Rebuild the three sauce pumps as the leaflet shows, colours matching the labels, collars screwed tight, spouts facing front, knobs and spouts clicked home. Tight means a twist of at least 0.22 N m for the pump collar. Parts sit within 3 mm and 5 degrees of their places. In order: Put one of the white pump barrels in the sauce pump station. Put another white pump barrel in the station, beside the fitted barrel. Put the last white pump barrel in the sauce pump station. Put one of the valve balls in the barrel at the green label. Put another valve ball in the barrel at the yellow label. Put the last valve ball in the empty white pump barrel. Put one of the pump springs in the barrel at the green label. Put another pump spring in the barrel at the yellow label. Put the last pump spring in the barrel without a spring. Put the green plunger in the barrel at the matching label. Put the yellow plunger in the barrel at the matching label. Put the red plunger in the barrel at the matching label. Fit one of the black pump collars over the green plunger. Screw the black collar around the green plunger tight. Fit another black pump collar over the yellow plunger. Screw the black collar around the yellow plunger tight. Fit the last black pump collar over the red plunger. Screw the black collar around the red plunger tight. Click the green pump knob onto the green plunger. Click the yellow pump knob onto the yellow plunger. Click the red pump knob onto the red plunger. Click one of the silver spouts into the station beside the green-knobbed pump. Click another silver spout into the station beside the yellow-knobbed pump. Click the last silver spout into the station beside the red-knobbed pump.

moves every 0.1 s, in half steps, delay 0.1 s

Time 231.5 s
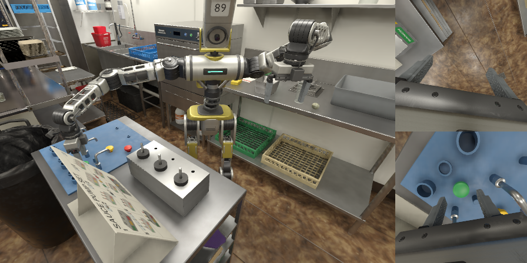C533 R368647418500600500470500595062e392575484 L573570409500600500600500505110e617526465

R500504500
hold
hold
hold
hold
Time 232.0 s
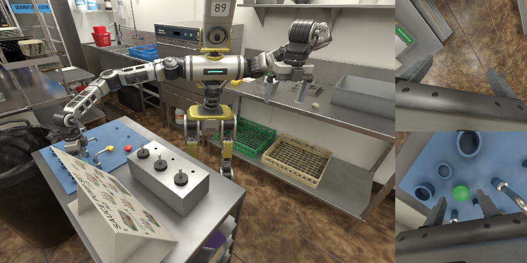C533 R367648418500600500469500595062e392576483 L573570409500600500600500505110e617526465

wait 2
R500514498500500500494
R500526498
R500530500e502504489
R500526500e502502489
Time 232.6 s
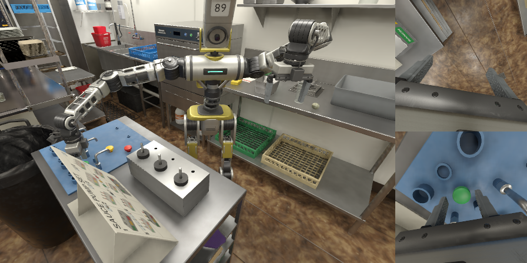C533 R367652418500600500470500595056e393577483 L573570409500600500600500505110e617526465

R500514500500500500500
hold
hold
hold
R500500500500500500460
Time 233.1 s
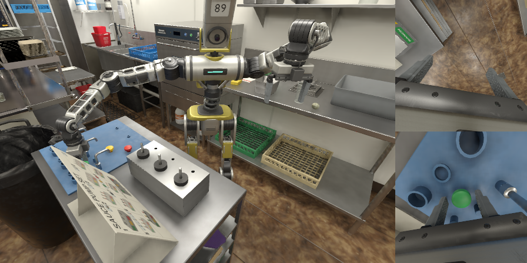C533 R367655418500600500469500595056e393577481 L573570409500600500600500505110e617526465

R500500500500500500460
R500500500500500500460
R500500500500500500490
R502488500500500500490
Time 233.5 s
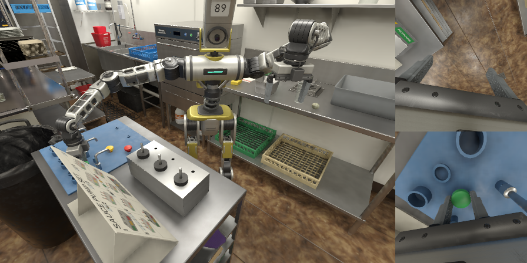C533 R367655418500600500469500595036e393577481 L573570409500600500600500505110e617526465

R504468499500500500490
R513446494500498500500
R525426490500496500500
R536414486500496500500
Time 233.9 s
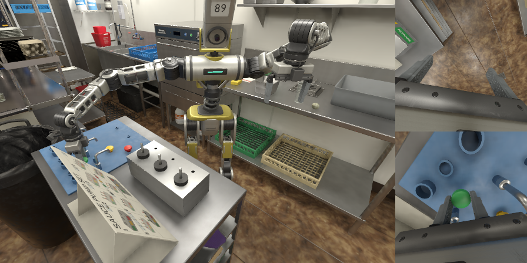C533 R369646417500600500468500595036e392575483 L573570409500600500600500505110e617526465

R548412484500494500500
R559420478502492500500
R571434474502490500500
R584450468500490500500
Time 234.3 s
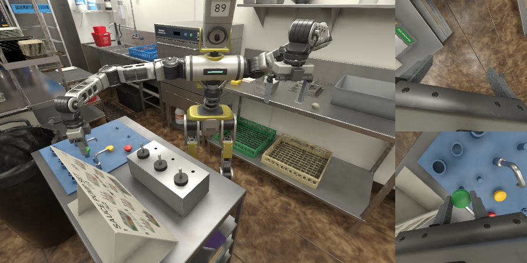C533 R380628413500600500464500593036e391571485 L573570409500600500600500505110e617526465

R591466464500488500500
R597476463502488498500
R597482463500488498500
R597484463500488500500
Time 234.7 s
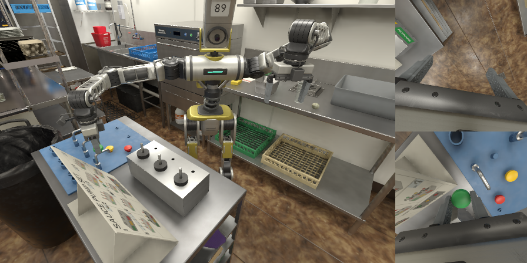C533 R400621405500600500456500590036e393571478 L573570409500600500600500505110e617526465

R597486463500486500500e524498449
R599486463500486498500
R599486463500488498500
R597486463500488500500
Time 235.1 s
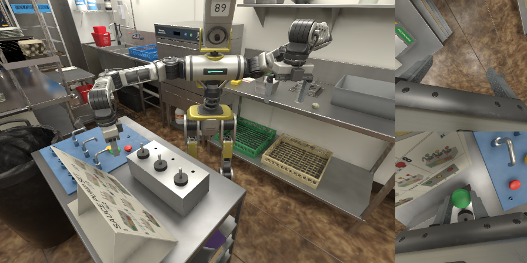C533 R421618398500600500447500585036e399571468 L573570409500600500600500505110e617526465

R597484463500488500500
R597484463500486500500
R597484463500486500500
R597486463500488498500
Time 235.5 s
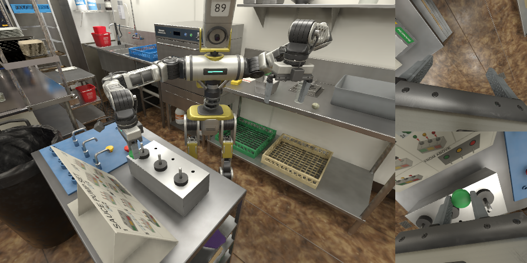C533 R442615390500600500439499579036e408572455 L573570409500600500600500505110e617526465

R597486463500488498500
R597484463500488500500
R597484463498486500500
R595486464498488500500
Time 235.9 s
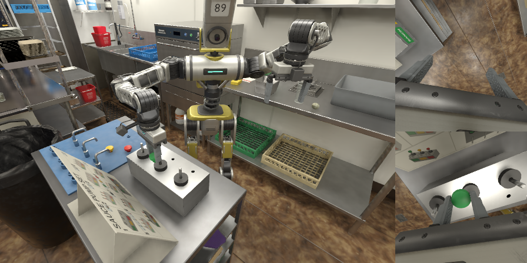C533 R463611382500600501432499574036e422570443 L573570409500600500600500505110e617526465

R590490467500488500500
R574498471500490500500
R554508481498492500500
R531512489
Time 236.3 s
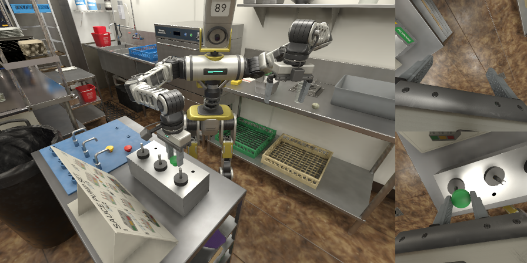C533 R480610375500600501427499568036e439568434 L573570409500600500600500505110e617526465

hold
hold
R500500500
R500500500
R500504500
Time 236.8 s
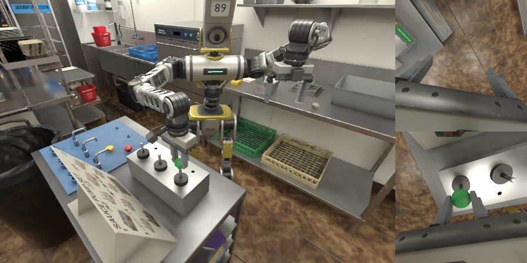C533 R483611374500600500426500567036e443568433 L573570409500600500600500505110e617526465

R498512498
R498520498
R500524500
R500524500
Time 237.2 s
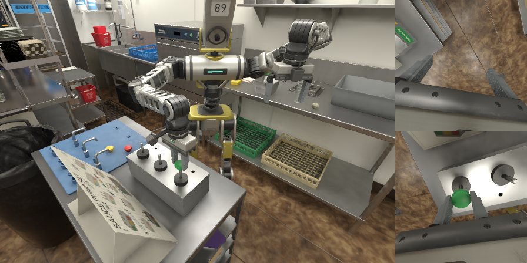C533 R483614374500600500426500567036e443569433 L573570409500600500600500505110e617526465

R500520500
R500522500
hold
hold
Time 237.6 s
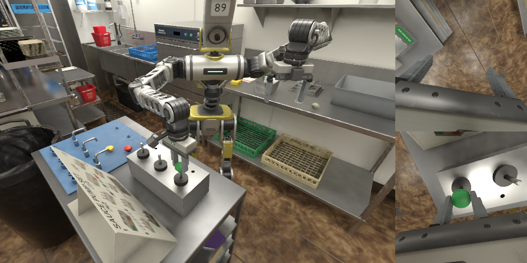C533 R483616374500600499426500567036e442571433 L573570410500600500600500505110e617526465

hold
R500502500
R500486500
R500474500
R502468500
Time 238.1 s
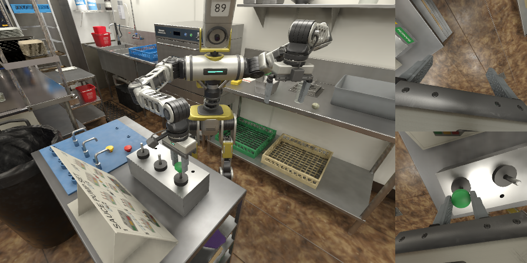C533 R483615374499600500426499567036e442570433 L573570409500600500600500505110e617526465

R502478500
hold
hold
hold
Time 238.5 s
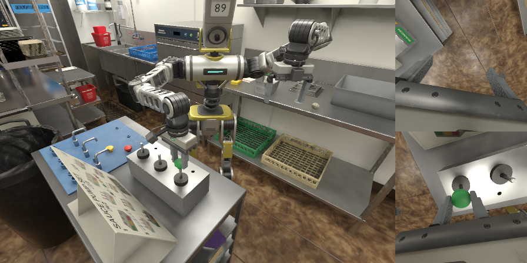C533 R483611374499600500426499567036e443568433 L573570409500600500600500505110e617526465

R500506500
R500516500
R500524500
R500520500
R500512500
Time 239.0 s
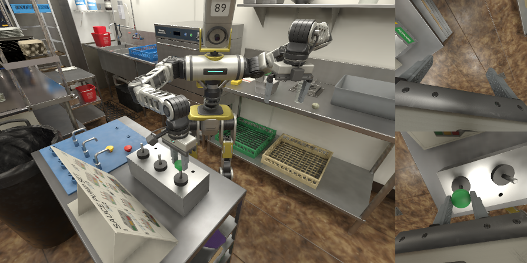C533 R483614374499600500426500567036e443570433 L573570409500600500600500505110e617526465

hold
hold
hold
R500500500500500500520
hold
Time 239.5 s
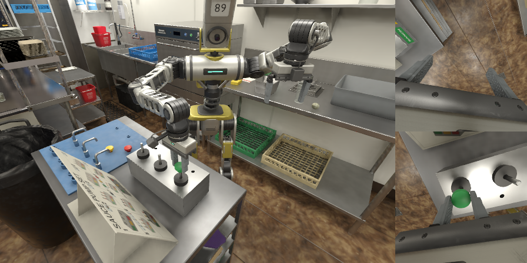C533 R483616374499600500426500567036e442570433 L573570409500600500600500505110e617526465

hold
hold
R500486500
R500460500
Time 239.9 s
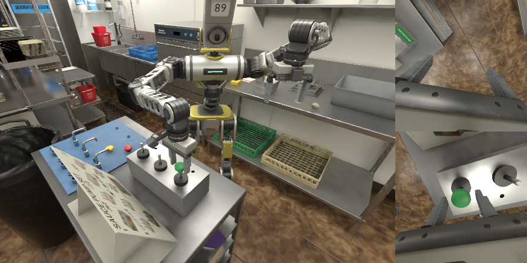C533 R483616374499600500426500567056e442570433 L573570409500600500600500505110e617526465

R486448513
R459456531500504500500
R431476548500508500500
R417496559502510500500
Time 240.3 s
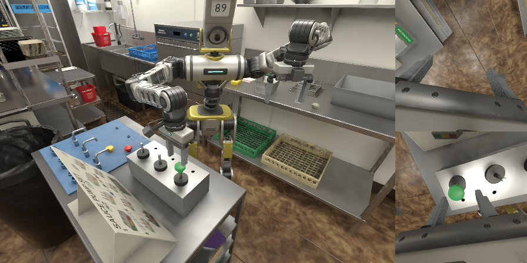C533 R479607377499600500427500568056e438567435 L573570409500600500600500505110e617526465

R412510566502508500500
R410514568502508500500
R410512568500510500500
R410512568500510500500
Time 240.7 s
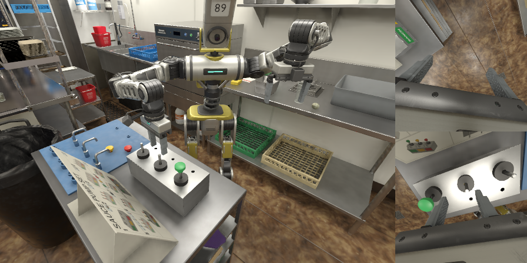C533 R461607391500600500431500573056e417569446 L573570409500600500600500505110e617526465

R410514568502510500500
R410514568502508500500
R410514568502508500500
R410518568502510500500
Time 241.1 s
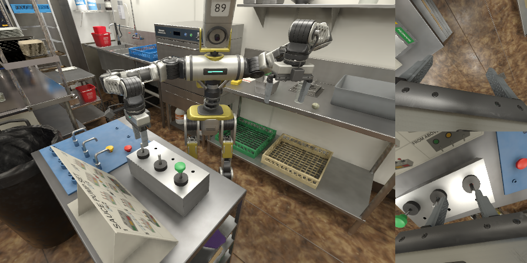C533 R441610405500600500436500577056e401571463 L573570409500600500600500505110e617526465

R412526566500510500500
R413532563500508500500
R415538563502508500500
R417542563502508500500
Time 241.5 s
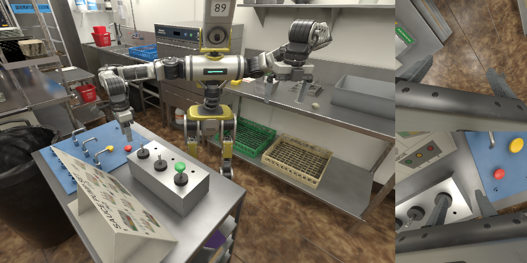C533 R422615419500600500442500581056e392570484 L573570409500600500600500505110e617526465

R419546562500508502500
R417546561500508502500
R419548560500508500500
R421554558500508500500e500488563
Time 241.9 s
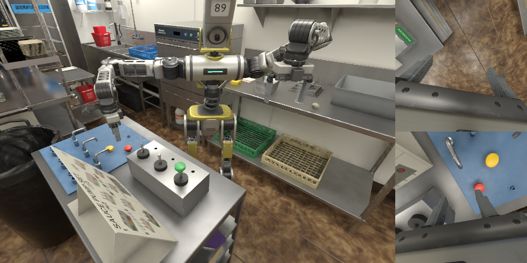C533 R405625432500600500447500585056e389566503 L573570409500600500600500505110e617526465

R428564553500508500500e504490546
R439574545500506500500e503492528
R453574536500506500500
R469564521
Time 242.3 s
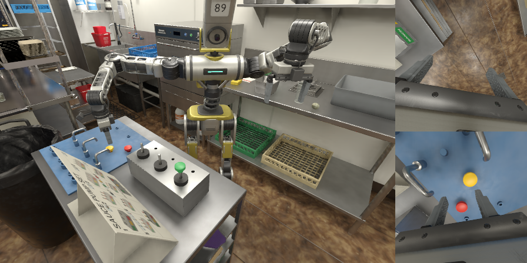C533 R389638444500600500452500587056e389563513 L573570409500600500600500505110e617526465

R482544513500502502500
R495520505
hold
hold
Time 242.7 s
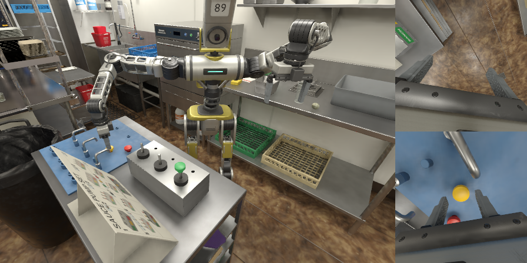C533 R385648447500600500453500588056e389563513 L573570409500600500600500505110e617526465

hold
R500514500
R502528500
R502532500
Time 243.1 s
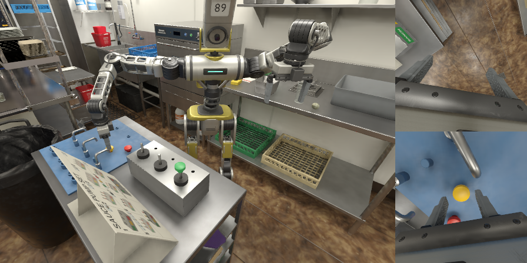C533 R385649447500600500453500588056e389563512 L573570409500600500600500505110e617526465

R500526500
R500516500
hold
R500500500
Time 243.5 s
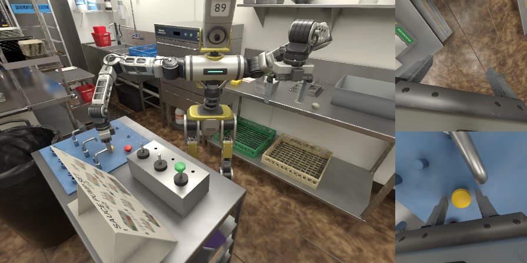C533 R385655447500600500453500588056e389564510 L573570409500600500600500505110e617526465

hold
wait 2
R500500500500500498460
R500500500500500498460
R500500500500500500460
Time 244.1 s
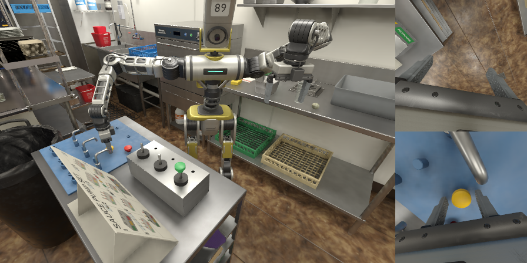C533 R385655447500600500453500588042e389564510 L573570409500600500600500505110e617526465

R500500500500500500490
R504488497500500500490
R505468495500500500490
R514444489500498500500
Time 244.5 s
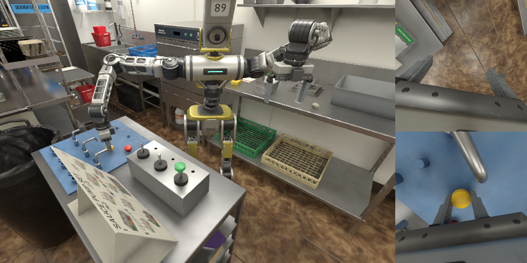C533 R386653447500600500453500588036e389564510 L573570409500600500600500505110e617526465

R529426481500496500500
R545420468
R556422460502496500500
R563428453502494500500
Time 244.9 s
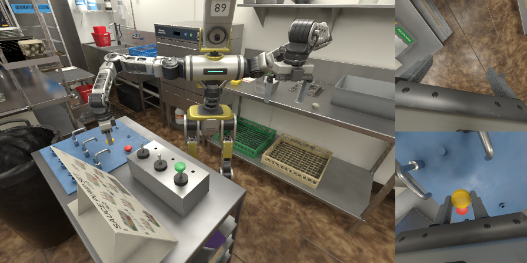C533 R393637442500600500451500587036e389563512 L573570409500600500600500505110e617526465

R571436450500492500500
R576444447500492500500
R578450444500492500500
R579452442500492498500
